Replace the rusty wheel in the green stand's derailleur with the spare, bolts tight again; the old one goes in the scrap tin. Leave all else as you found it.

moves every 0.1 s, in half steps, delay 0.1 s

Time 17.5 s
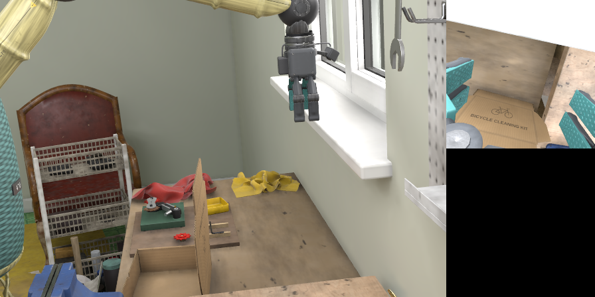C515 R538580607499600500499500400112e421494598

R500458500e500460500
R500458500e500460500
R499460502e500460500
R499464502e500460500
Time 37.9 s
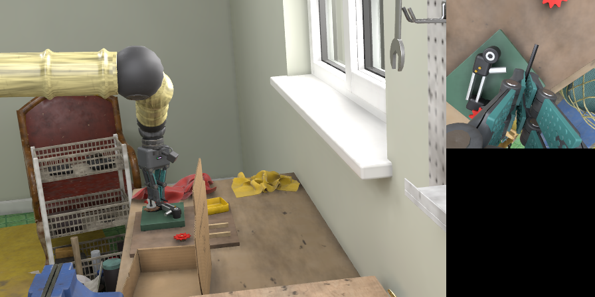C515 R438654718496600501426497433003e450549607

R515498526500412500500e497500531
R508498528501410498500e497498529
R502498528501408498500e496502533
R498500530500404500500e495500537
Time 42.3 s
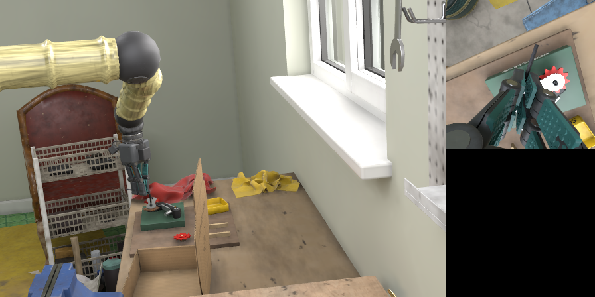C515 R426652730503600498565500576003e447544625

R527500512500604500500e498510509
R532498509500604500500e500508497
R533500502501604498500e501512493
R529500493501606498500e503508484
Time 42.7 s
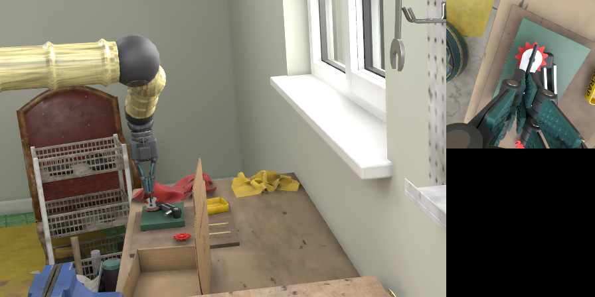C515 R432652734501600497600500508003e447546627

R529500488501606498500e504504483
R527500484500604500500e504502483
R522500480500602500500e505502475
R518498476500602500500e506500468
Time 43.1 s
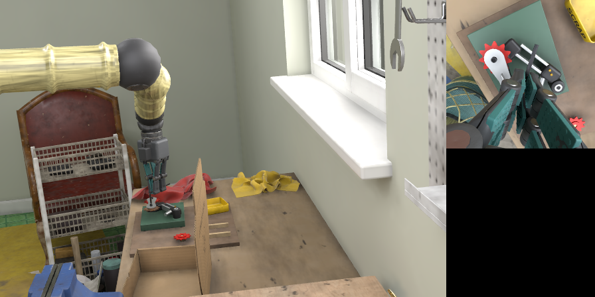C515 R438652731498600497575499434003e448547623

R510500472500600500500e506502468
R506498471500598500500e506498465
R500502469500596500500e505500463
R495500472500594500500e504502467
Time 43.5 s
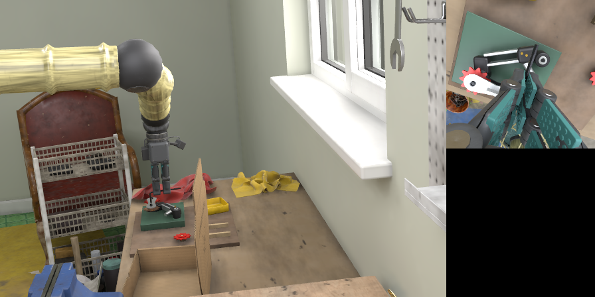C515 R442652725497600499509500400003e449547616

R489500473500594500500e504500467
R487500476500592500500e503496471
R483500477500590500500e502500476
R480498483500582500500e501498483
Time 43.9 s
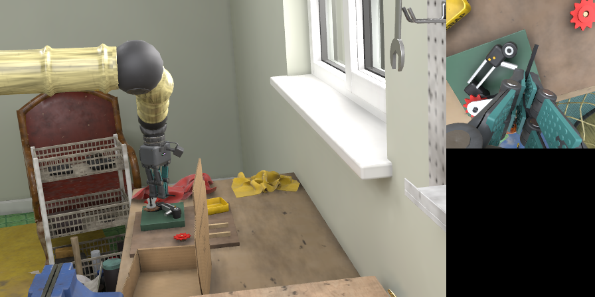C515 R440653719497600502442500419003e450547608

R486502491498550499500e501502490
R496502499
R499504502
R502504501500496500500
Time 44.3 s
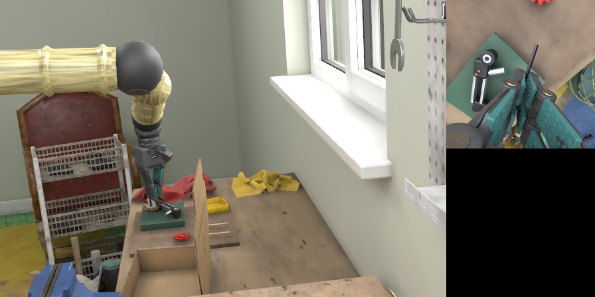C515 R437653717498600502415500447003e450547606

R503504503500488500500
R505504504500482500500
R502502501500494500500
R497500497500510500500
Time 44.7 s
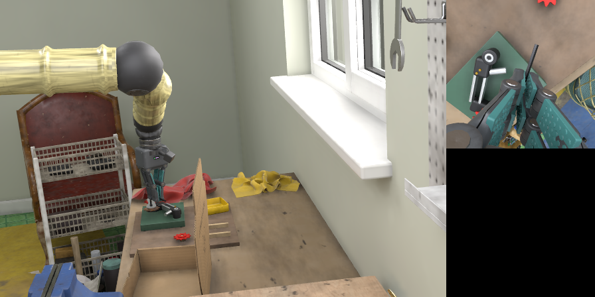C515 R438654717498600502419499441003e450547607

hold
hold
hold
R505500504499482502500e500504500
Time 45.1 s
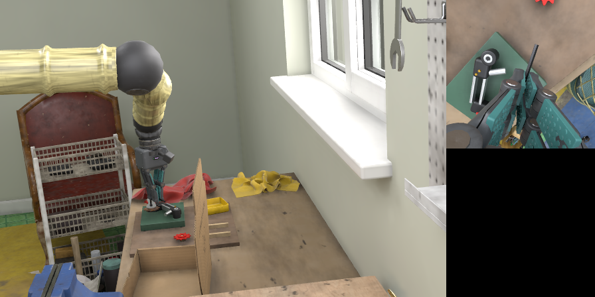C515 R438654717498600502417500445003e450547607

R509500508499460502500
R514500514499438502500e498502514
R514500520500420500500e498500521
R513500524501412498500e497500529
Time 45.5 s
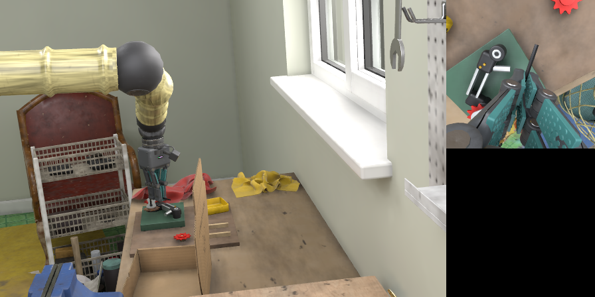C515 R439654719496600501436498423003e450548609

R509498526501410498500e496500536
R504500529500408500500e495500530
R498498530501404498500e496498533
R493498530501402498500e494502535
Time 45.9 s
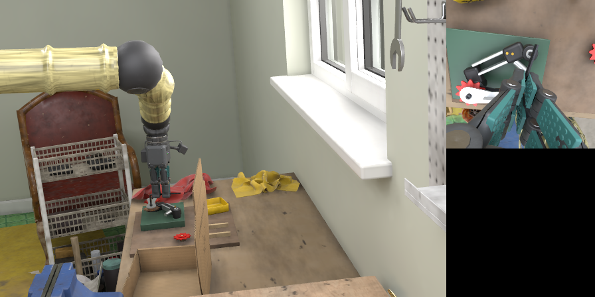C515 R441654724496600498499498400003e449548616

R488498529500402500500e494500532
R484498525502400501500e495498527
R478498523502398501500e495498527
R473498519500398500500e495498525
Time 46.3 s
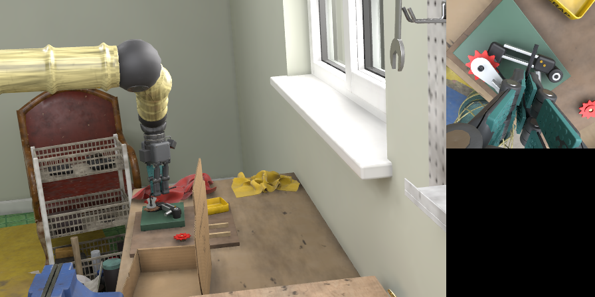C515 R439654731499600497568499426003e448548623

R471500515499398502500e496496517
R469500508500396503500e498494509
R467498501502396501500e500492500
R468498494502396501500e501490498
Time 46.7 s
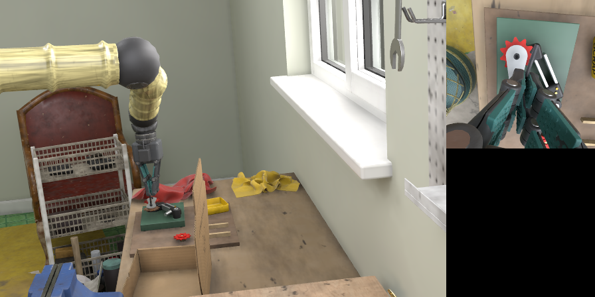C515 R433654733501600496600499496003e447546627

R469500490499398502500e502490491
R475500484499400502500e503492487
R478498479500402503500e504490483
R481500476499404502500e505490478
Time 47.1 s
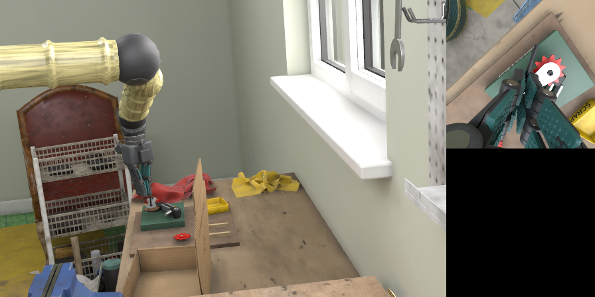C515 R427654731504600499574498568003e447544626

R488500474499406502500e504488483
R492500472499408502500e505488475
R498500472499410502500e505488475
R502500473500414500500e505486478
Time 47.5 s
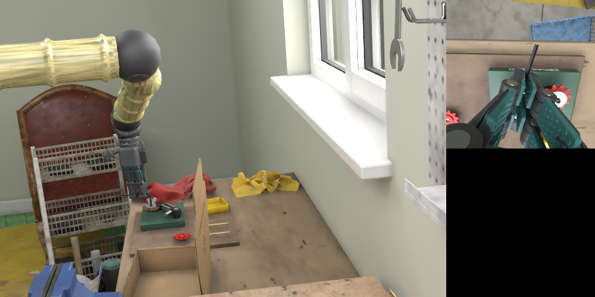C515 R424654726503600501510498599003e448542621

R505500475498416499500e504490477
R511500478497418500500e505494475
R515500479499418502500
R517500480500420500500e503492481
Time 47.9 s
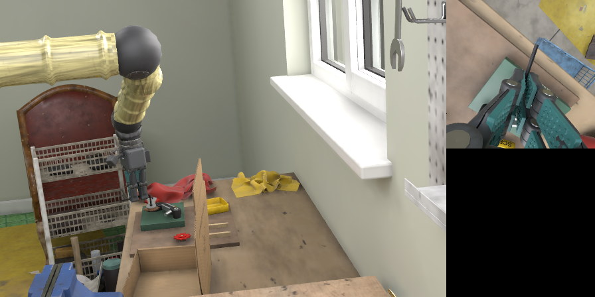C515 R425653720502600503448499586003e449540615

R519500484500424500500
R516500490498438499500e501494493
R510500495498456499500e501498493
R507494498500476500500
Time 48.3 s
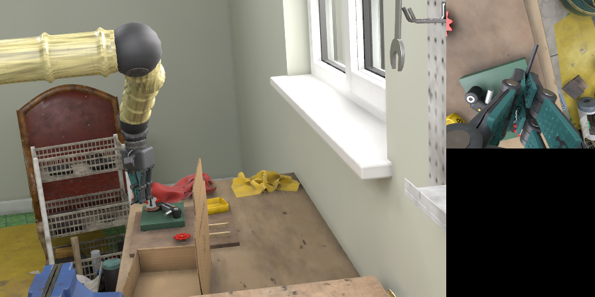C515 R429654717500600503411498545003e450538612

R500490500500498500500
R490488505498532499500
R481494510500564497500e498498514
R479498516500578497500e498508514
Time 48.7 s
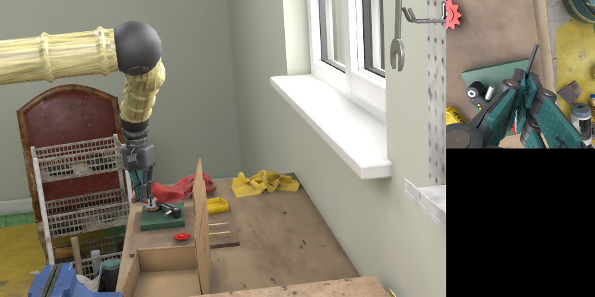C515 R429652717500600503411499545003e450536612

R482500519500580500500e498510521
R485500521500582500500e496508526
R488500524501584498500e496510526
R491504523500584500500e498516524
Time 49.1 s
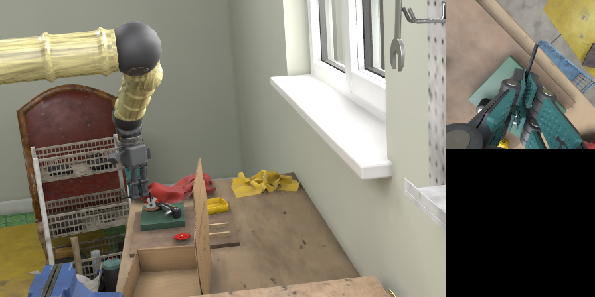C515 R425651721502600502453499588003e449538616

R498498527500586500500e495508527
R501500527500588500500e494510529
R504498527501590498500e495512525
R511500527500594497500e495510525
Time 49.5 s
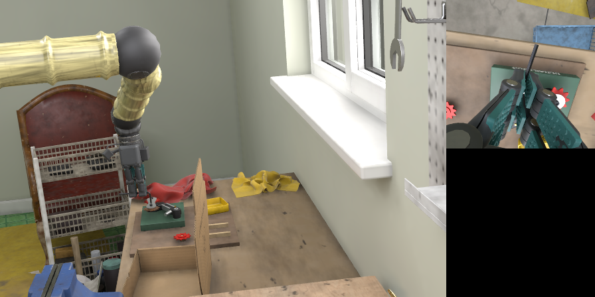C515 R424652726503600500516500599003e448540622

R515500526501596498500e495512522
R520498522501598498500e496512517
R524498518501602498500e497510513
R525504511500602500500e498514509
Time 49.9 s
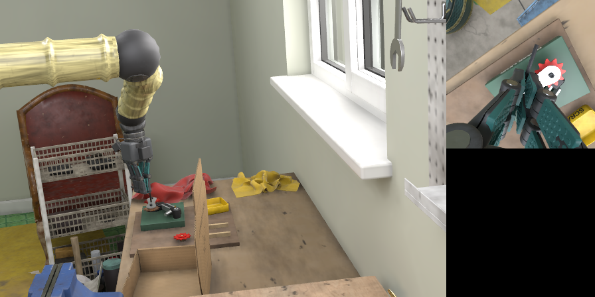C515 R427651732503600498578499563003e447543626

R532498509500604500500e500506497
R533500502501604498500e501508496
R531500495501604498500e503506487
R529498488501606498500e504504483
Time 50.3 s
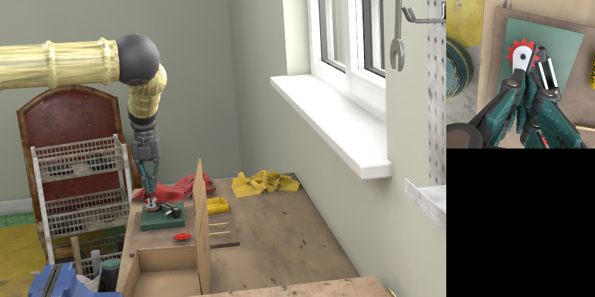C515 R434652734500600497599500489003e447545627

R528498482500606500500e505500475
R521500478500602500500e505502475
R516500475500602500500e506502471
R513500472500600500500e506498468
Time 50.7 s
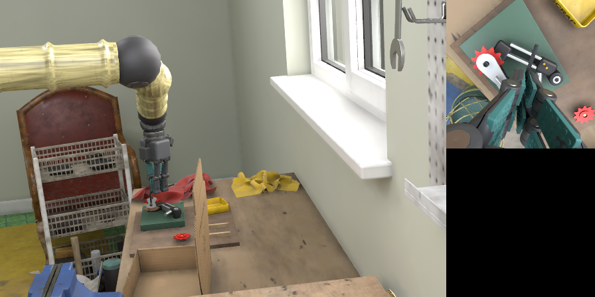C515 R440652730498600498561500421003e448546622

R506500471500598500500e506498465
R500498472501596498500e506494465
R493502471500594500500e505500470
R491500474500592500500e504498467
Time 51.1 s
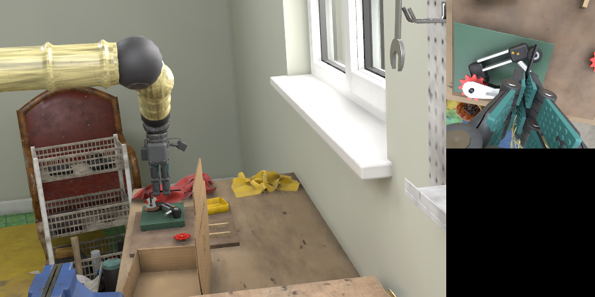C515 R441652724497600500491500400003e449545614

R487500476500592500500e503500471
R481500479500590500500e502500476
R482498484500582500500e501498483
R486502491499550502500e501502490
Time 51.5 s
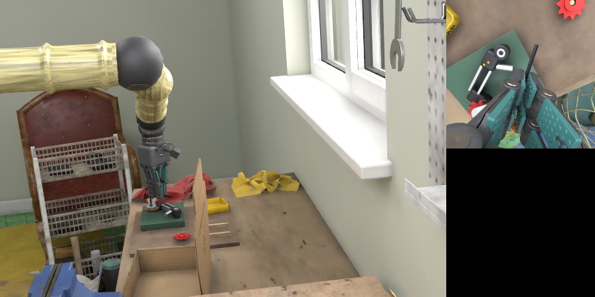C515 R439652718497600502429500430003e450545608

R496502499
R502504501
R502504501498496499500
R502504501501488498500
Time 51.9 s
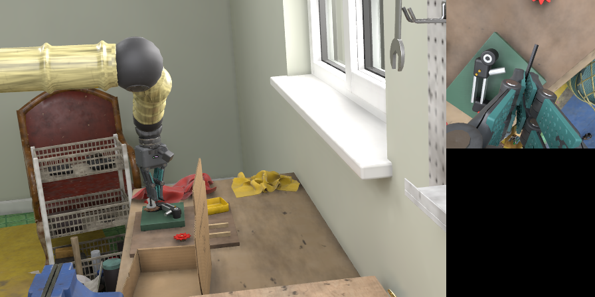C515 R437653717497600502415499447003e450545607

R503504503500484500500
R502502501500494500500
R497500500498508499500
R497500497500510500500
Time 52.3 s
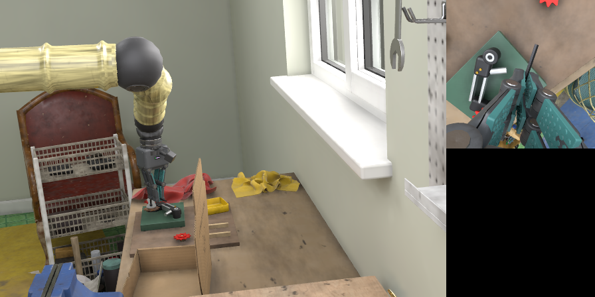C515 R438654717497600502419499441003e450545608

R498500499500504500500
hold
hold
R503500503500482500500e500504500
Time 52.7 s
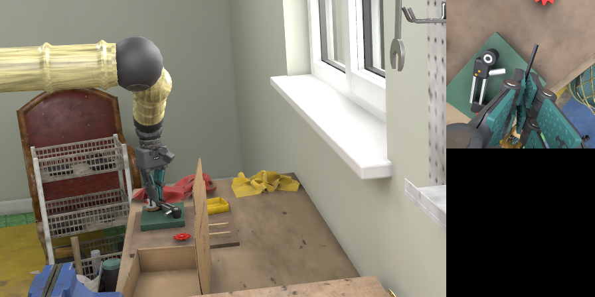C515 R438654717498600502417499445003e450545608

R509500508499460502500
R514500514499438502500e498502514
R514498520498420499500e498502521
R512498526500412497500e497500529
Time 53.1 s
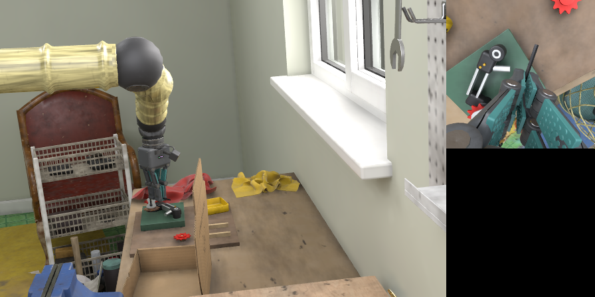C515 R439654719496600501435498424003e450546609

R508498528501408498500e496502533
R504500529502406501500e495502530
R500500528502406501500e495500530
R494500529500404500500e494504535
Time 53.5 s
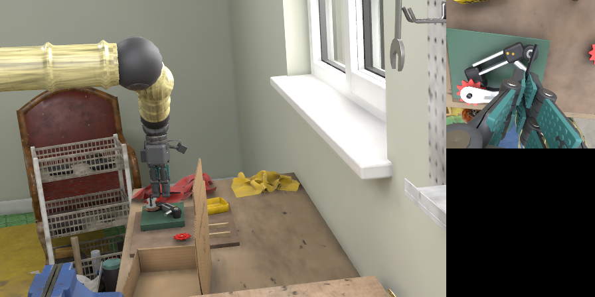C515 R441653725497600499499499400003e449546616

R488500529500402500500e494502532
R482500527500400500500e494504529
R478500523500398500500e495500522
R475500518502396501500e495496525
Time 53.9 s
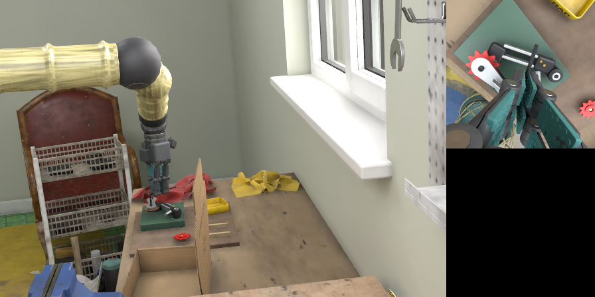C515 R439654731499600496567498426003e448546623

R471498512502396501500e497494516
R468498507502396501500e498496512
R467500501499396502500e499496504
R470500495499398502500e500494500
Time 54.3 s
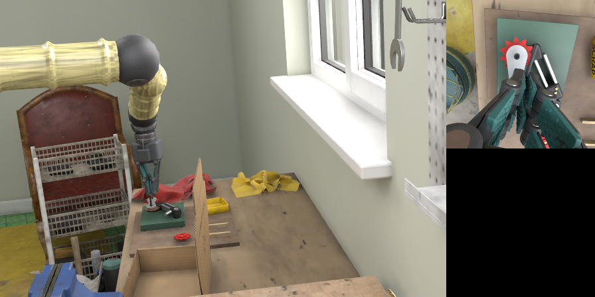C515 R433654733502600497600498497003e447545627

R471498488500398503500e502490491
R473498482500400503500e503492487
R478500479499402502500e503492487
R483502477497404500500e504488483
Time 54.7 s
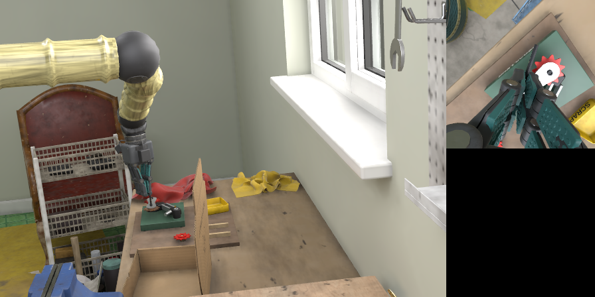C515 R427653731503600499574498568003e447543626

R488500474499406502500e505486478
R492500472499408502500e507486477
R498500472499412502500e505490475
R504500474499414502500e507492477
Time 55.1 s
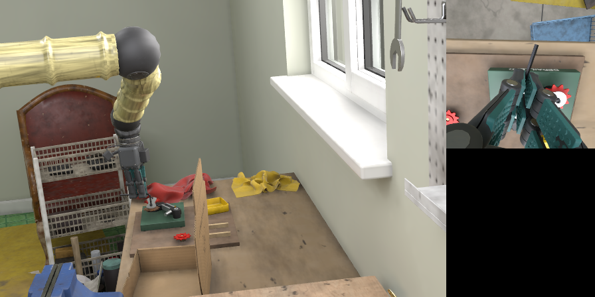C515 R424653726503600501510498599003e448540621

R505500475498416499500e504492477
R509500477498418499500
R515500479499418502500e503490481
R518500481499420502500e502496479
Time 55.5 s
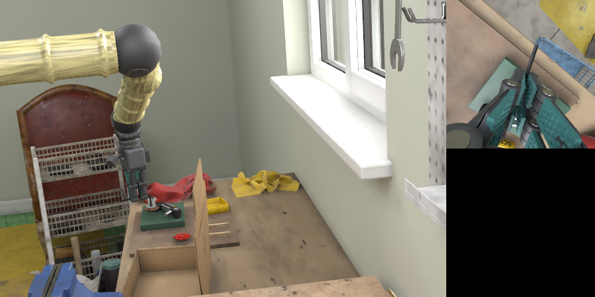C515 R425653720502600503448498586003e449538616

R519500484500424500500e503496481
R515500489500438497500e502496486
R512500495498454499500
R505496497500476500500
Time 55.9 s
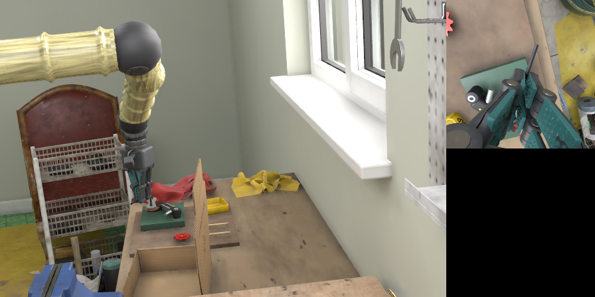C515 R429653717500600504411498545003e450537612

R500488500500498500500
R490490505498534499500e499496507
R482494511498564499500e498500514
R477498517500578497500e498506521
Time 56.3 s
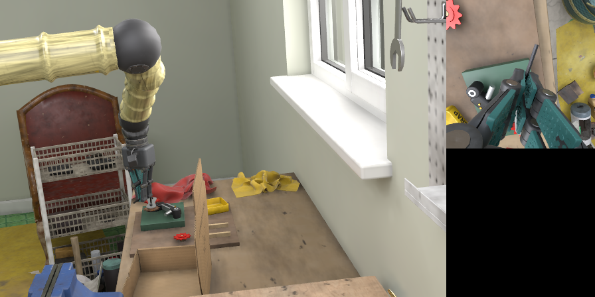C515 R429652716500600503411499545003e450536612

R480500520500580497500e498506521
R488500521500582500500e496506526
R488502524500584500500e496508526
R491500526501584498500e496508523
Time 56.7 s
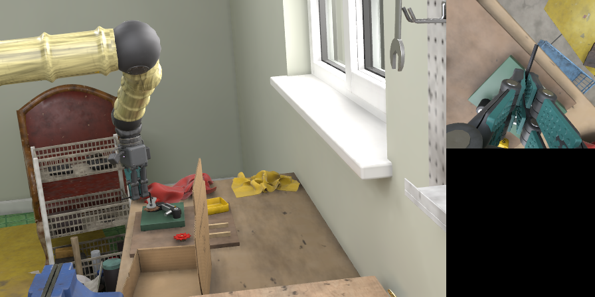C515 R425652720502600502453500588003e449537617

R495502525501586498500e496512523
R501498527500588500500e496510523
R507496529500592500500e495506525
R509502526500594500500e495512525
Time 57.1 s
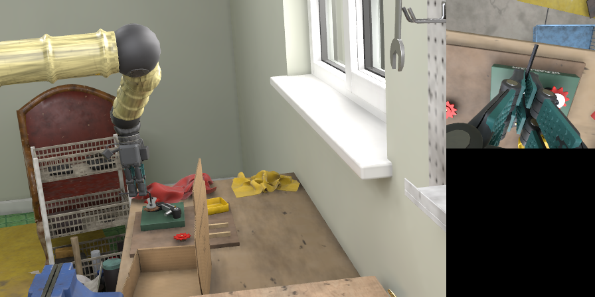C515 R424651726503600500516499599003e448539622

R516500524501596498500e496510517
R519500521501598498500e496510517
R524500518501600498500e497512513
R528498513501602498500e498508509
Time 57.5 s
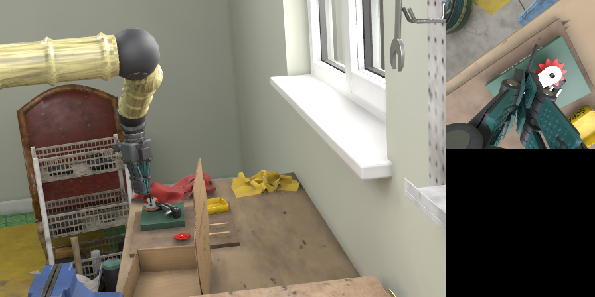C515 R427652732502600498578500562003e447542627

R529500506500604500500e500510500
R533498502500604500500e501508496
R531502495500606500500e502508491
R530498489501606498500e504504483
